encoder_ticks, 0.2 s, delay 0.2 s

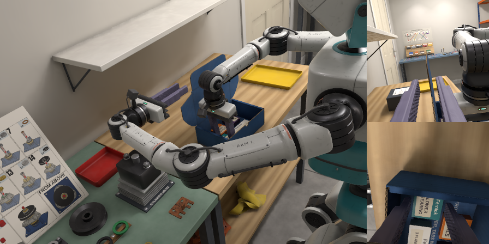R joints 92 -8 -98 67 -86 93 -8, 445 62 33, -2 -17 -99, 99 -12 0, 59. L joints 75 42 -73 55 -13 85 -90, 556 136 255, -12 -99 0, -99 12 1, 29. Torso joints 292. Base. Camera -83 849 761, 56 -61 -56, -79 -59 -15
3095,1953,929,2815,1064,3101,1957,59,2907,2521,1223,2669,1899,3019,1030,29,292,0,0,2048

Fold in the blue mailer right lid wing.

3170,2016,998,2885,1115,3151,1966,59,2902,2518,1225,2701,1895,2986,1034,29,292,0,0,2048
